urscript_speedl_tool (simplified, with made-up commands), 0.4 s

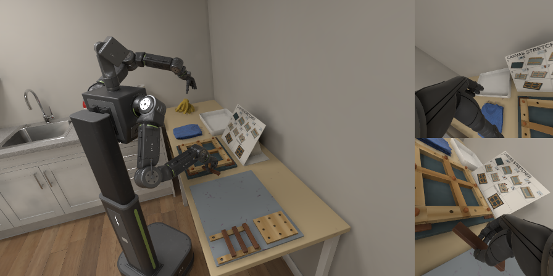R -46 771 1023, 0 100 -1, 64 0 77, 16, tips 13 24 104, 20 52 105, 5 53 105, -9 35 47, -18 35 43. L -140 405 1406, 0 100 0, -51 0 -86, 81, tips 13 10 103, 18 -89 104, 3 -90 105, -11 -90 102, -24 -88 86. Base. Camera 1682, -4 48 88, 100 8 0

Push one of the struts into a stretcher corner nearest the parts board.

right: speedl(in_tool([0.221, 0.070, 0.011, 0.00, 0.00, -0.28]), a=5)
right: rq_move(252)
right: set_thumb([0.000, 0.000, 0.000])
right: set_index([0.000, 0.000, 0.000])
right: set_middle([0.000, 0.000, 0.000])
right: set_ring([0.000, 0.000, 0.000])
right: set_little([0.000, 0.000, 0.000])
left: speedl(in_tool([0.000, 0.000, 0.000, 0.00, 0.00, 0.00]), a=5)
left: rq_move(0)
left: set_thumb([0.000, 0.000, 0.000])
left: set_index([0.000, 0.000, 0.000])
left: set_middle([0.000, 0.000, 0.000])
left: set_ring([0.000, 0.000, 0.000])
left: set_little([0.000, 0.000, 0.000])
set_base([0.000, 0.000, 0.000])
